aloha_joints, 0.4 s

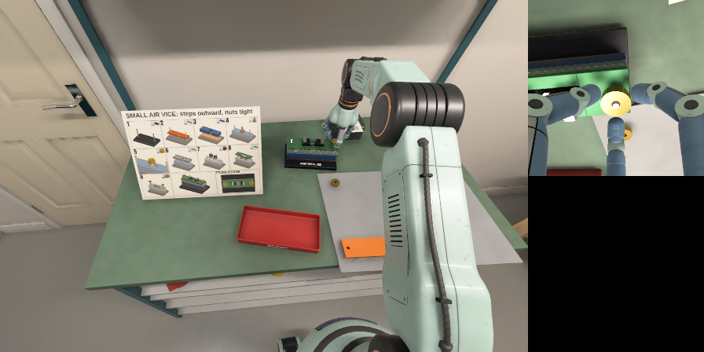R joints 10 54 56 1 66 124, 649 -114 108, -1 0 -100, -70 -71 0, 34, tips 0 -25 146, 22 12 147, -22 13 147. Torso joints 315. Base. Head -5 52. Camera 44 203 700, 61 -5 -79, -9 -100 0
[0.174, 0.943, 0.969, 0.017, 1.159, 2.169, 0.24, 0.000, -0.025, 0.146, 0.022, 0.012, 0.147, -0.022, 0.013, 0.147, 0.315, 0.000, 0.000, 0.000, -0.089, 0.908]

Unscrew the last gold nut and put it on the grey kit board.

[0.174, 0.946, 0.971, 0.016, 1.154, 2.910, 0.08, 0.000, -0.019, 0.146, 0.018, 0.011, 0.146, -0.018, 0.010, 0.146, 0.315, 0.000, 0.000, 0.000, -0.088, 0.908]
